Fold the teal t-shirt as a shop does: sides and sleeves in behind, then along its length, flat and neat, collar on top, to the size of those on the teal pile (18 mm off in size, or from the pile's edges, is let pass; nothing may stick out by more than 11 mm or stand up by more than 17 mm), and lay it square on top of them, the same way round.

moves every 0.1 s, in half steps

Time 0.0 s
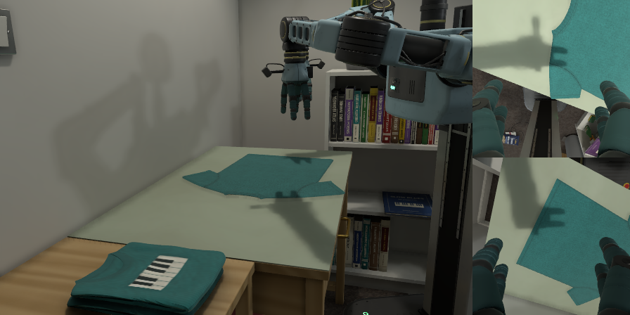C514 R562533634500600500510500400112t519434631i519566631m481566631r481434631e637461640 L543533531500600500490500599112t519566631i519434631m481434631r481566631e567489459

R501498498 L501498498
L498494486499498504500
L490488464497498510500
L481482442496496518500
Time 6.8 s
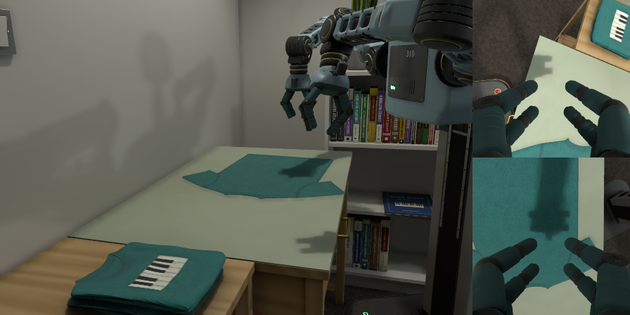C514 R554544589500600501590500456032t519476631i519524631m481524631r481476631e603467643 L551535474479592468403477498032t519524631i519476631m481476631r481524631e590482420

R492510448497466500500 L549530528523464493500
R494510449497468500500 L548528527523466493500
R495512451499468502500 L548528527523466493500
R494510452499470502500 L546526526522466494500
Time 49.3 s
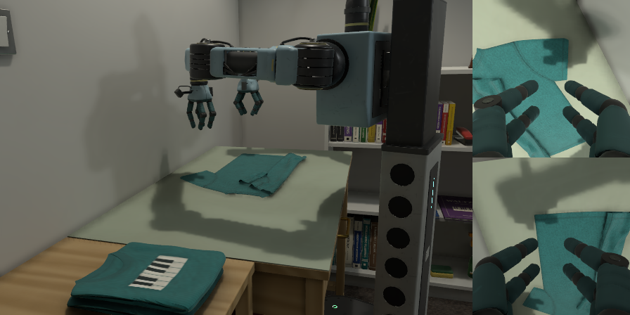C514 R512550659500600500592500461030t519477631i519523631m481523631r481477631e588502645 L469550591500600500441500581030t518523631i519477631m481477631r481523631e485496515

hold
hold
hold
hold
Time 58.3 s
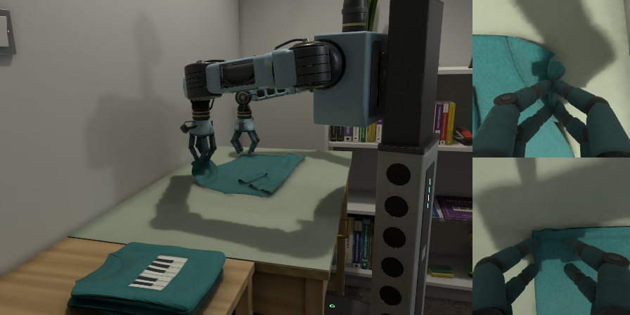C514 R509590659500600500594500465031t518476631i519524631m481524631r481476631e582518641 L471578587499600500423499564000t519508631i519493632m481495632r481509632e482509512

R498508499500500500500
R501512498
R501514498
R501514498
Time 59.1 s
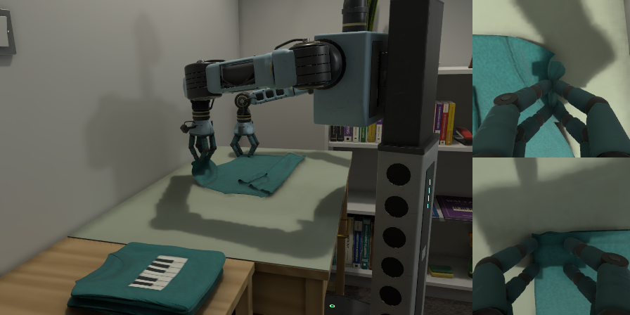C514 R508593659500600500594500465030t518477631i519523631m481523631r481477631e580520640 L471578587499600500423499564000t519508631i519493632m481495632r481509632e482509512

R505500496t500504500i500495500m500496500r500505500
R506500495
R509500495t500505500i500495500m500496500r500505500
R509500495t500504500i500495500m500496500r500505500
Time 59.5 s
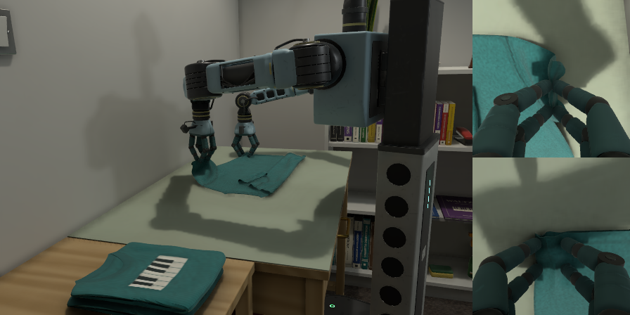C514 R509593659500600500594500465021t518481631i519519631m481519631r481481631e581520640 L471578587499600500423499564000t519508631i519493632m481495632r481509632e482509512

R509500495t500504500i500495500m500496500r500505500
R509500495t500505500i500496500m500496500r500505500
R509500495i500496500m500496500r500505500
R509500495t500505500i500496500m500496500r500505500
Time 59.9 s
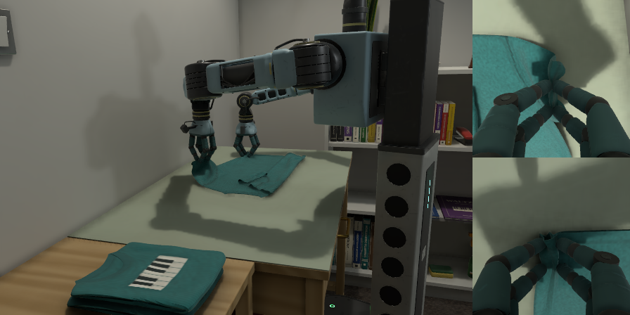C514 R510593658500600500594500465011t518486631i519514631m481515631r481487631e583520641 L471578587499600500423499564000t519508631i519493632m481495632r481509632e482509512

R508500496t500505500i500496500m500496500r500505500
R508500496t500505500i500496500r500505500
R508500496t500505500i500496501m500496501r500505500
Rt500505500i500496500r500506499
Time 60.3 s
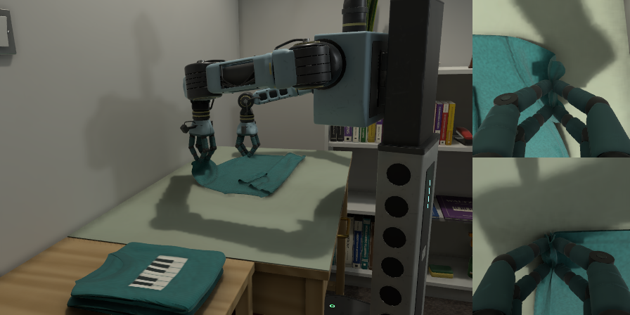C514 R511593658500600500594500465002t518492631i519510631m481511631r481491632e584520642 L471578587499600500423499564000t519508631i519493632m481495632r481509632e482509512

Rt500505500i500495500m500502500r500506499
Rt500506500i500494500r500506500
Rt500502499r500506499
Ri500498499r500506500
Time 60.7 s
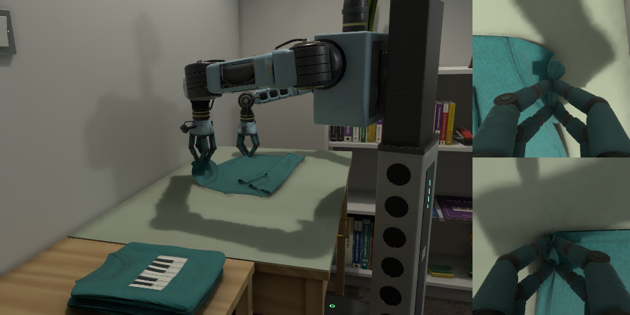C514 R511593658500600500594500465001t518492633i519509633m481514631r481495632e585520642 L471578587499600500423499564000t519508631i519493632m481495632r481509632e482509512

Rt500514493i500482491m500483493r500515492
Rt500524487i500469480m500469483r500528480
Rt500531480i500459468m500459472r500536468
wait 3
R508486496 L516484492499490502500
R513470493 L531468486500482503500
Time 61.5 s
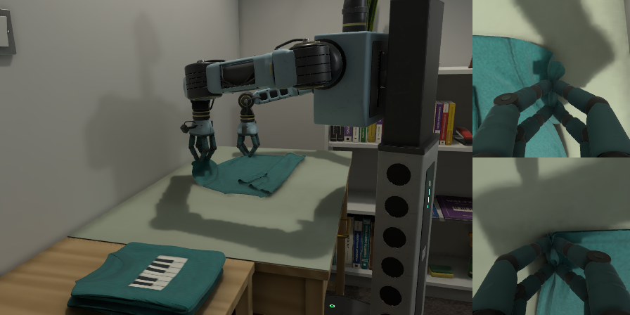C514 R512593658500600500594500465000t518493632i519509632m481513631r481497631e585519642 L471578586499600500423499563000t519508631i519493632m481495632r481509632e482509512

R519462492500502503500 L545456482499476504500
R520462490502502504500 L554452476501474506500
R520468490502502504500 L561452474501472506500
R522472492504502505500 L565454472501472506500
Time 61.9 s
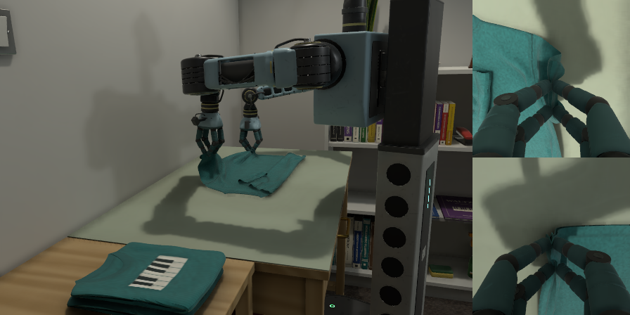C514 R514587657498600501593502465000t518493632i519509632m481513631r481497631e590517645 L479571584495600500415496552000t519508631i519493632m481495632r481509632e480505508

R523472490502502507500 L570460469499472507500
R527474488503502510500 L576466468499472507500
R531474486504502511500 L580482466499470507500
R534478486506500512500 L581500467501470508500
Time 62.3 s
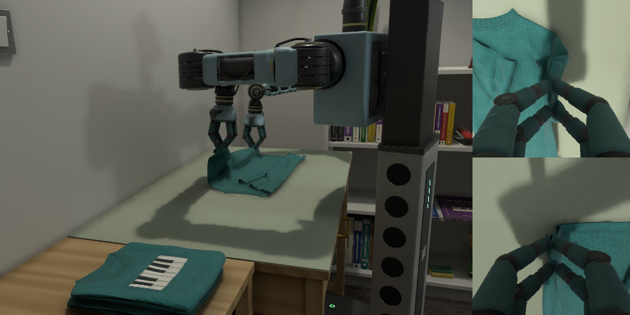C514 R518583655494600503593507464000t518493632i519509632m481513631r481497631e597515648 L490565579491600499408492538000t518508631i519493632m481495632r481509632e479502505

R535488484505502514500 L577518466500470510500
R537500485506502515500 L573528468501470511500
R534508486505502516500 L568534472501472511500r500460469e505506516
R533514487506500518500 L564536474501472511500
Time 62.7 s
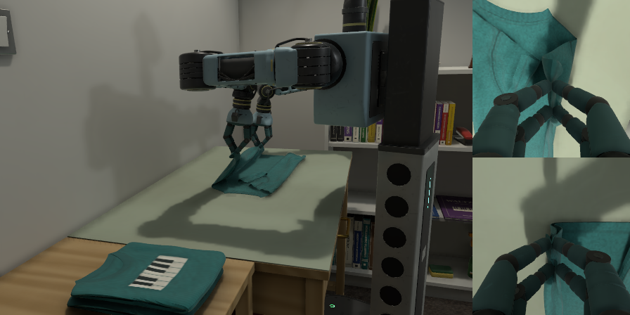C514 R524582653485599507592516463000t518493632i519509632m481513631r481497631e607515649 L502569574485599498404486522000t518508631i519493632m481495632r481509632e480503506

R530516488506502518500 L557538476503474512500
R527518488508502519500 L551538477503474512500
R524518488508502519500 L547540478503474512500
R521518489508500519500 L543542480503476512500
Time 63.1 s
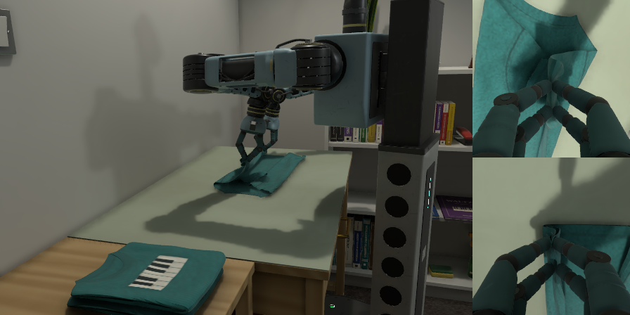C514 R528585652475596511589527463000t518493632i519509632m481513631r481497631e616515649 L510575571478598497403479508000t518508631i519494632m481495632r481509632e481505510

R517518491507500521500 L539542482503478512500
R515520491507500521500 L535542484503480512500
R511518493506500518500 L531542486504480511500
R511516493506502515500 L527540488506482512500
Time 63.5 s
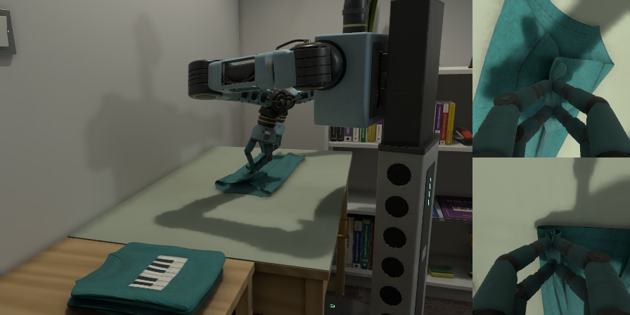C514 R530589651465593515586538465000t518493632i519509632m481512631r481497631e622516649 L516582568472596495404472496000t518508631i519494632m481495632r481509632e484509515

R506510495504500511500 L521538489504484511500
L516534492504486511500
R502502497500500503500 L511524493
R501500498 L506512495502494504500
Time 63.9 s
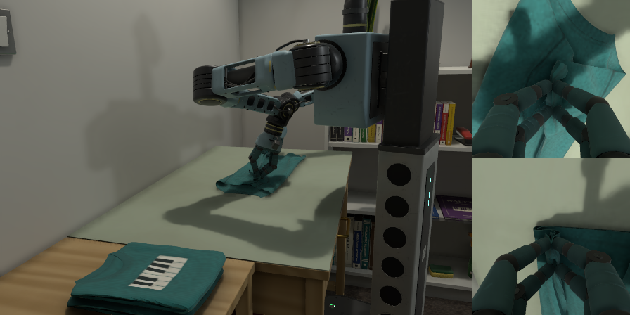C514 R531590650461591516584542465000t518493632i519509632m481512631r481497631e624516648 L519588567467594495407466487000t518508631i519494632m481495632r481509632e486513518

L502504497
hold
hold
hold
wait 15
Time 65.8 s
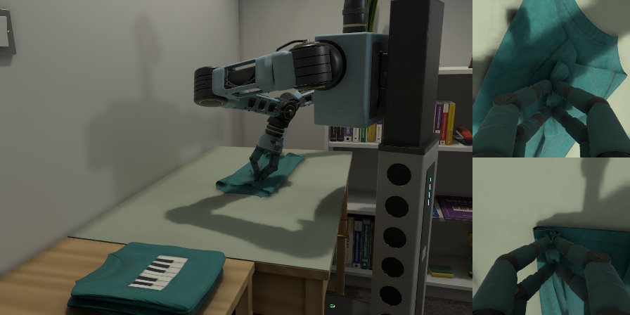C514 R531590651461591516584542465000t518493632i519509632m481512631r481497631e624516648 L519588567466594495407466486000t518508631i519494632m481495632r481508631e486514519

hold
hold
hold
hold
hold
Lr500463471
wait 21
Lr500464472
hold
hold
L503500500500498500500
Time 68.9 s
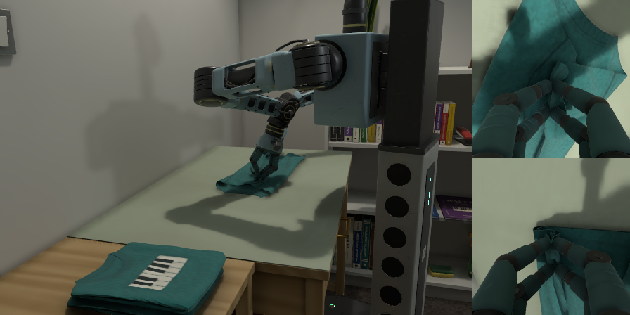C514 R531590651461591516584542465000t518493632i519509632m481512631r481497631e624516648 L519588567466594495407466486000t518508631i519494632m481494633r481505630e486514519

L507500501500494500500
L510500503500492500500
L513500505500490500500
L515500507500488500500
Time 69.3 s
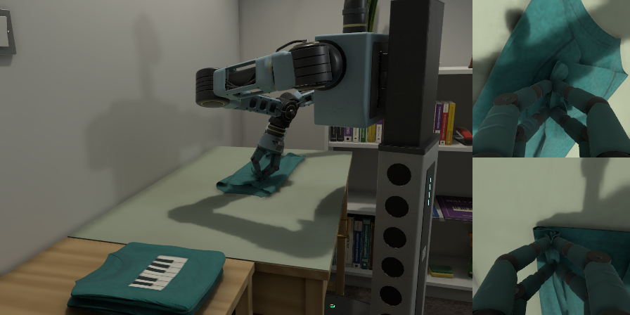C514 R531590651461591516584542465000t518493632i519509632m481512631r481497631e624516648 L521589568466594493408466482000t518508631i519494632m481494633r481505630e487514520

L518500506500488500500
L518500506500486500500
L516500505500488500500
L513500505503488500500
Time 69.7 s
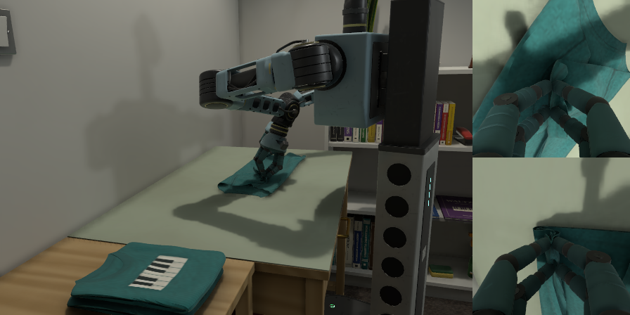C514 R531590651461591516584542465000t518493632i519509632m481512631r481497631e624516648 L523589569467594491409466476000t518508631i519494632m481494633r481505630e489516523

L512502504503490500500
hold
hold
hold
L501498498500500500500
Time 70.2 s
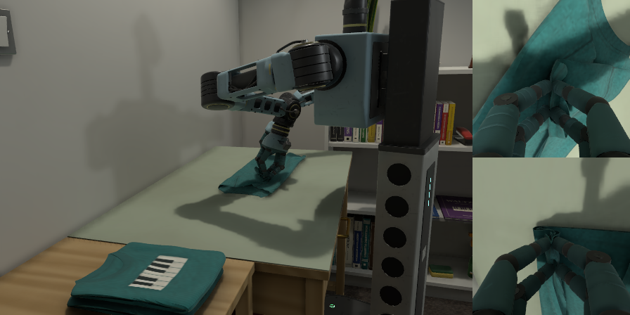C514 R531590651461591516584542465000t518493632i519509632m481512631r481497631e624516648 L525589570468594490410466472000t518508631i519494632m481494633r481505630e490517524

hold
hold
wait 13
R502496497t500528483i500462472m500464476r500533473 L503498500t500474484i500536472m500539469r500467475
R505496496t500506495i500484490m500484492r500511491 L506496499t500495496i500514491m500516489r500489493
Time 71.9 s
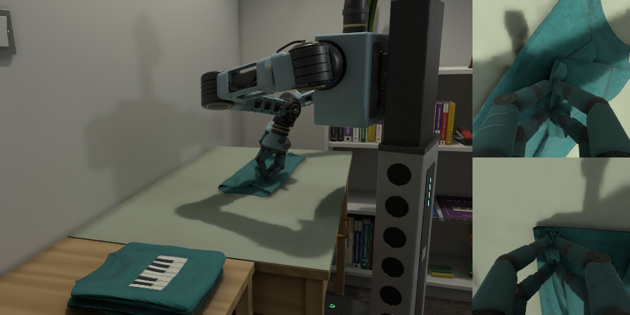C514 R531590650461591516584542465000t518493632i519509632m481512631r481497631e624516648 L525589570468594490410466472000t518508631i519494632m481494633r481505630e490517524

R509494495t500474501i500522501m500519502r500473502 L509494502t500526501i500476501m500477500r500526503
R512494494t500461500i500541499m500538500r500455500 L510494500t500541500i500457500m500460499r500542502
R513492493t500461500i500546499m500542500r500452499 L512492501t500540500i500453500m500454498r500547500
R512492491t500477498i500528498m500526499r500471498 L512492501t500522498i500471498m500471497r500529498
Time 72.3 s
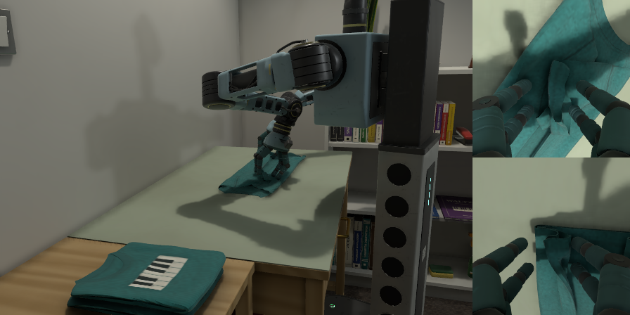C514 R532589650461591516583543465063t518458633i519538632m481538632r481461633e626515648 L526588571468594490410466472067t518544632i519461633m481462633r481538633e491517525

R512494491i500515498m500515498r500488498 L512492501i500488498m500487498r500513498
R513496493i500510499m500510499 L512492501t500501499r500503499
R513496493m500509499 L512492501t501500500m500499500
R513494493i500506499m500507499 L512490501
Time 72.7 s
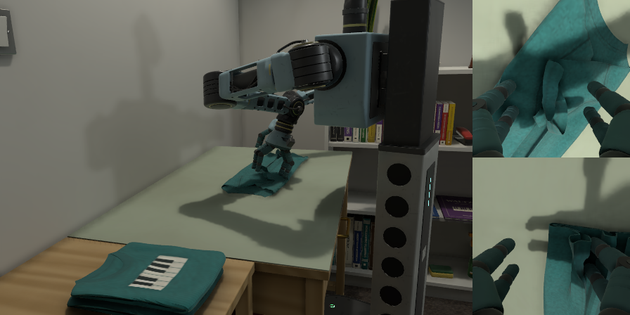C514 R534588649461591516584542465086t518449631i519552631m481551631r481449631e628514648 L528587571468594490410466472085t518551631i519450631m481449631r481551631e492517526

R515486491500500497500 L511482499500506497500
R517474491498500493500e504482501 L510470497499512494500
R519462489496500489500i500498501m500500499 L508458496500518490500
R520452488494500485500i500496501m500496500 L506448495500522487500
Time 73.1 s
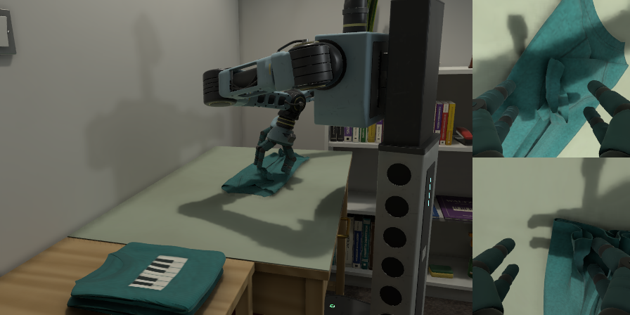C514 R537585648464592515585539464089t518449631i519555630m481555630r481449631e629512648 L530583571469595492408468477086t519551631i519449631m481449631r481550631e491515526

R519444485494500482500m500496501 L502442491499526484500
R519438485492500481500m500497501 L497438490501528483500
R521436483492500478500m500498501 L492436484499530482500
R519432482490500477500i500499500 L485434481499532482500
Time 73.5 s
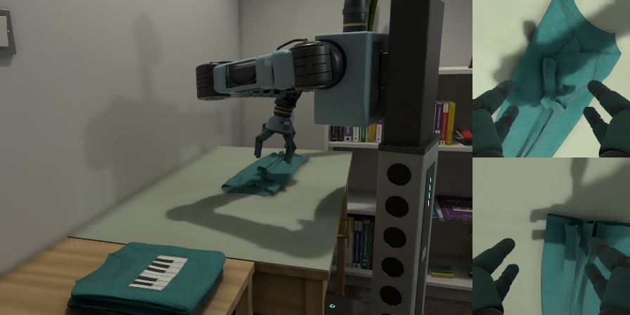C514 R540576646473596512588529463086t518449631i519551631m481551631r481449631e630509648 L530573570477597496403477491086t519551631i519449631m481449631r481550631e487510521

R516430482490500477500 L477432477499534482500
R514428483490498477500 L470434474500534480500
R509430482490498477500 L462438470500532480500
R506432482492500478500 L458442470499530482500
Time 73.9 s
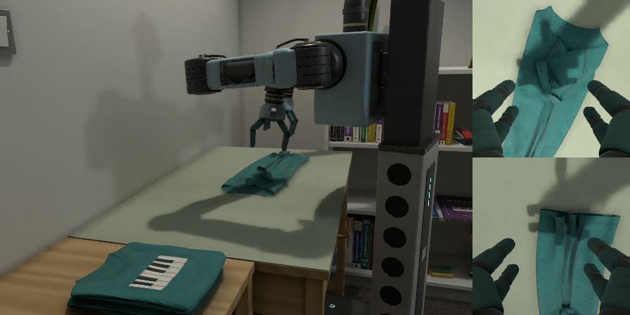C514 R543565643485599506591516462086t518449631i519551631m481551631r481449631e627507649 L526563567488599499401488509086t519551631i519449631m481449631r481550631e481506511

R504436482492500478500 L455446467499530484500
R502442484492500481500 L455450467499528484500
R498448486494500482500 L455458470500524487500
R497456488495500486500 L458464472500520487500
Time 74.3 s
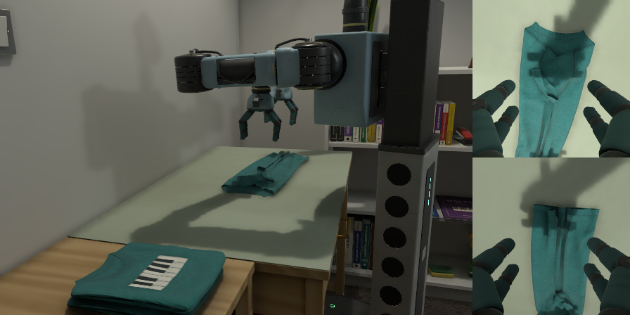C514 R543556641496600502592505461086t518449631i519551631m481551631r481449631e621505650 L518555562497600500403497525086t519551631i519449631m481449631r481550631e478503499

R497470490497500490500 L472476481
hold
hold
L500498497
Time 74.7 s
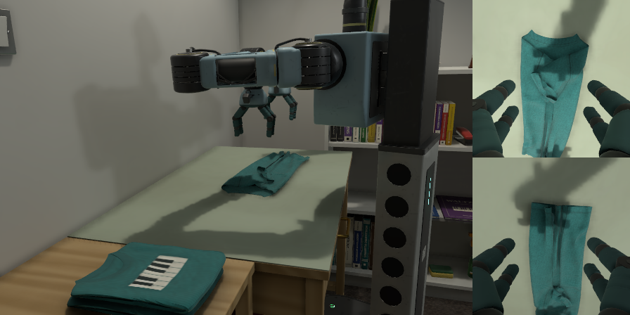C514 R543552640500600500592500461086t518449631i519551631m481551631r481449631e619505650 L515552560500600500405500530086t519551631i519449631m481449631r481550631e477502494

hold
hold
R506516499t500502500i500496500m500497500r500505500 L498518496500504500500t500506500i500494500m500494500r500507500
R509534502t500506501i500490501m500491501r500511501 L495536496500508500500
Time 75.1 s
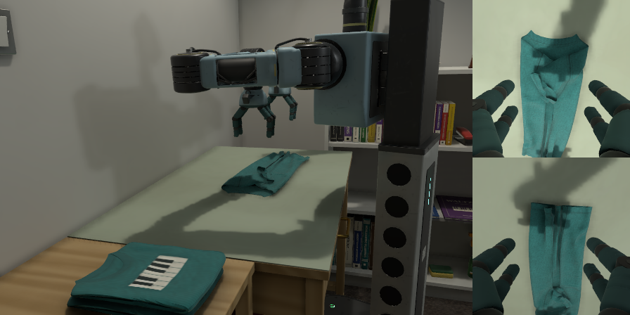C514 R543553640500600500592500461083t518450631i519549631m481549631r481451631e619505650 L515553560500600500405500531091t519554631i519447631m481447631r481553631e477503494

R515556504t500502500i500496500m500497500r500504500 L494556495500512500500
R516566505t500499500i500502500m500502500r500497500 L491568495500514500500r500502500
R516576505 L492578494502514501500
R516580505500500500500 L492582494502516501500i500499500m500499500
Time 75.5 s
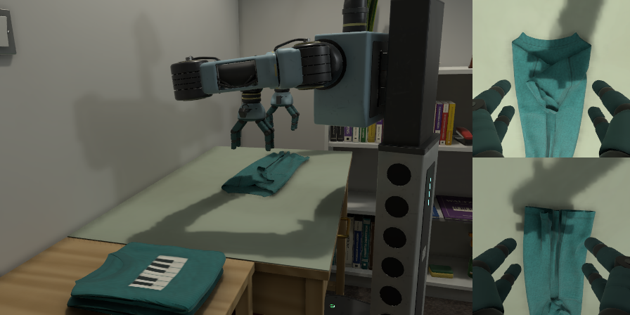C514 R545564641500600500592500461081t518451631i519548631m481549632r481452631e621507650 L513564559500600500408500538097t519557631i519444631m481444631r481557631e477507492

R513584505 L492584494502518501500
R513584505 L492584494500518500500
R512582504 L494582495500518500500e504526498
R512576501 L495576496502518501500
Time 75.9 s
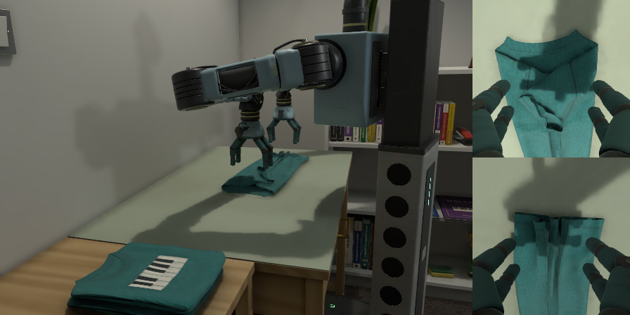C514 R547578642500600500592500461082t518450631i519549631m481550632r481451631e623511649 L512578559500600500412501547098t519557631i519443631m481443631r481557631e478513491

R509570502 L496570495502518501500
R507562501e491514498 L498562496502516501500
R504554498e490510500 L498554496500514500500
R503544500 L500544497500512500500
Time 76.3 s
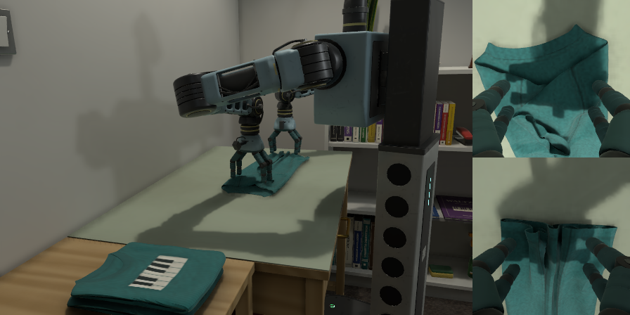C514 R548588643500600500592500461082t518450631i519549631m481550632r481451631e622513649 L511588558500600500416500555098t519557631i519443631m481443631r481557631e478516491

R501532498 L501532498
R501522498 L501524498
R501516498 L501518498
R501512498 L501514498
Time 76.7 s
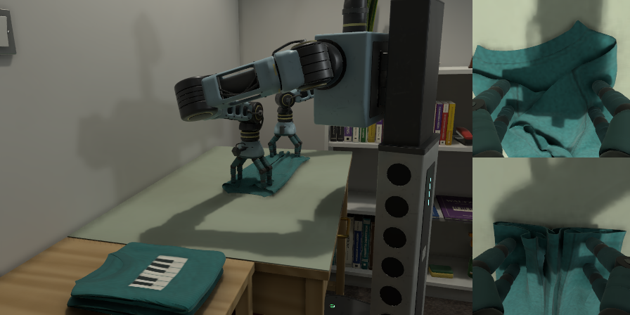C514 R548592643500600500592500461082t518450631i519549631m481550632r481451631e621514649 L511592558500600500418500557098t519557631i519443631m481443631r481557631e479518492

R501508498
hold
hold
Ri500501500m500500499 Lt499500500
hold
Lr500500501
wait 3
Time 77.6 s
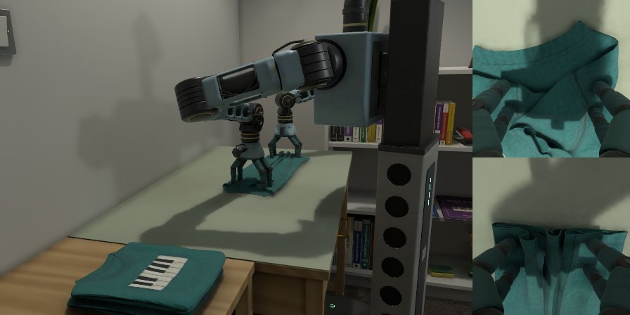C514 R548593643500600500592500461083t518450631i519549631m481550631r481450631e621515649 L512593558500600500418500557098t518557631i519443631m481443631r481557632e479519492

Rt500487499i500515499m500514500r500488500 Lt500510500i500491500m500490499r500510499
Rt500480498i500522498m500521499r500484500 Lt500512500m500488499r500512499
Rt501480498i500522497m500521498r500484500 Lt500511499m500488499r500512499
Rt500493499i500516496m500515497r500489499 Lm500496500r500507499
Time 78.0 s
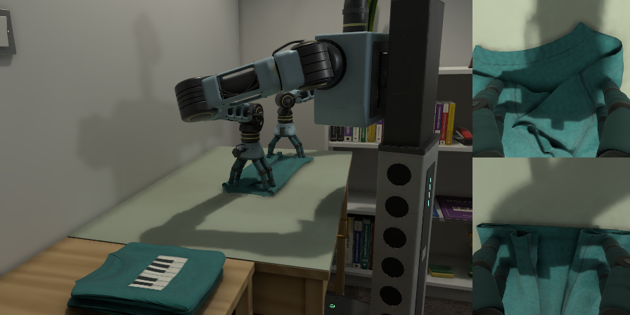C514 R548593643500600500592500461112t519429630i519570630m481570630r481435631e621515649 L512593558500600500418500557112t518569631i519435631m481431630r481569631e479519492

R500500497t500502501m500506499r500493499 Lm500501500
Ri500496501m500496501 Lm500503501
Rt500503501i500492503m500493502r500499499 Lt501499500r500499499
Ri500492503m500493502r500502500 Lr500498500
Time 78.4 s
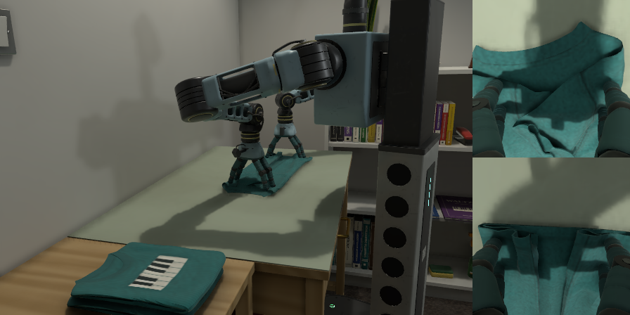C514 R548593643500600500592500461112t519433631i519570630m481569630r481430630e621515649 L512593558500600500418500557112t519570630i519434631m481433631r481570630e479519492

Rr500504501 Lt501498500r500496500
Lt500498501m500501500r500497501
L500500497t500498501m500502500r500497501
Ri500498500 Lt500498501
Lt500498500
Rm500499500r500501500 Lt500498500
Ri500499501 Lt500498500
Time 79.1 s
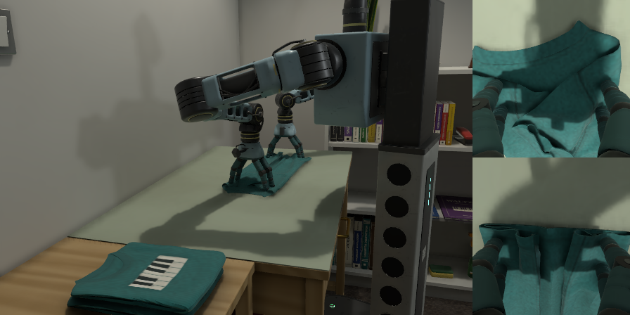C514 R548593643500600500592500461112t519434631i519566631m481566631r481433631e621515649 L511593558500600500418500557112t519566631i519434631m481434631r481567631e479519492

Rm500499500 Lm500499500
Rm500499500
hold
Lm500501500
Lm500501500r500498500
hold
Lt499500500
Ri500500499
R501498498 L501498498t499500501r500500501
R501486498 L501486498
R501470498 L501472498
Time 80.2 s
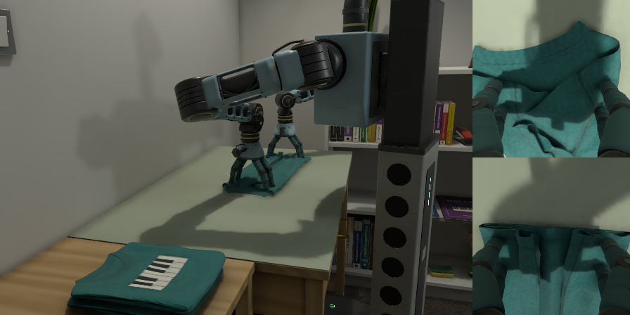C514 R548592643500600500592500461112t519434631i519566631m481566631r481433631e621514649 L511592558500600500418500557112t518566631i519434631m481434631r481566631e479519492

R501458498 L501460498
R501456498i500500501m500501500 L501456498t501500499
R501466498 L500468497r500501499
hold
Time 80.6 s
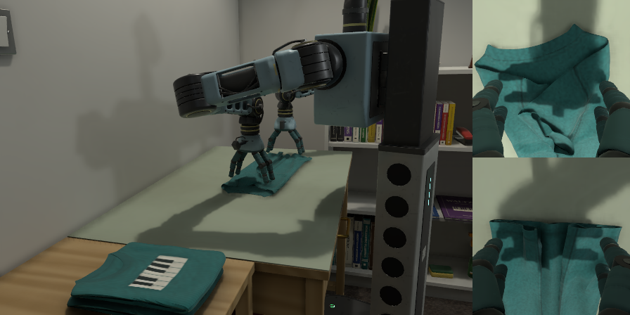C514 R548586643500600500592500461112t519434631i519566631m481566631r481434631e623513649 L512586558500600500418500557112t519566631i519434631m481434631r481566632e478516491

L498492499
hold
hold
hold
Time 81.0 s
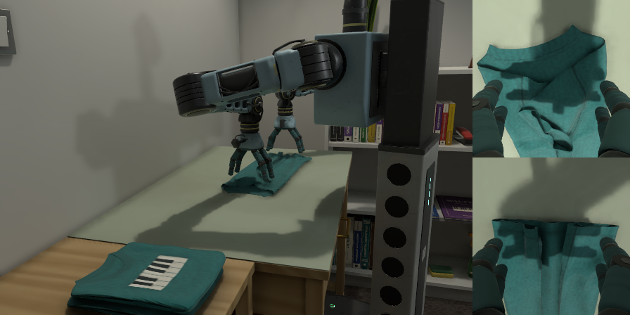C514 R548585643500600500592500461112t519434631i519566631m481567631r481434631e623512649 L511585558500600500418500557112t519566631i519434631m481434631r481566631e478516491

R498498499t500512500i500488500m500487500r500512500 L504496501500496500500t500487500i500512500m500513500r500487500
R497496500 L508494503500490500500
R497494500t500510499i500490499m500488500r500511500 L509490505500484500500t500488500i500511500m500512500r500488500
R496492502t500510499i500491499m500489499r500511499 L511488506502482501500t500488500i500511500m500511500r500489500
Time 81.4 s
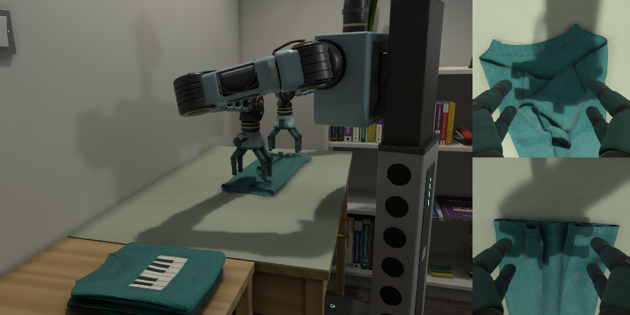C514 R548585643500600500592500461091t519447631i519554631m481553631r481446631e622512649 L512584559500600500415500552089t519552631i519446631m481447631r481553631e478516492

R494492501t500511500i500490500m500488500r500511500 L512488507502478501500t500488500i500511500m500512500r500488500
R494492501t500512500i500489500m500488500r500511500 L514488508500476500500t500488500i500511500m500511500r500488500
R493492502t500512500i500489500m500488500r500512500 L515488509500474500500t500488500i500511500m500511500r500489500
R495492504t500512500i500489500m500488500r500512500 L514488511500472500500t500488500i500511500m500511500r500489500
